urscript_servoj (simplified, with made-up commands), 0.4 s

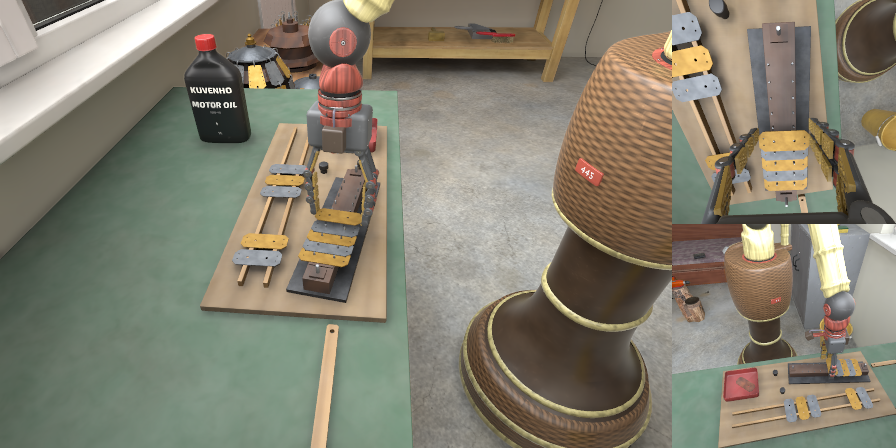R joints 4 38 32 74 6 35 -70, 681 -32 66, 3 5 -100, -88 48 0, 79. Torso joints 324. Camera 824 507 504, -18 -74 -65, -97 26 -2
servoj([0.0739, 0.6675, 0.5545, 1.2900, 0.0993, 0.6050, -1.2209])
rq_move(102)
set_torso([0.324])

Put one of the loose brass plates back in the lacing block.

servoj([0.0736, 0.6774, 0.5578, 1.2854, 0.1011, 0.5957, -1.2227])
rq_move(109)
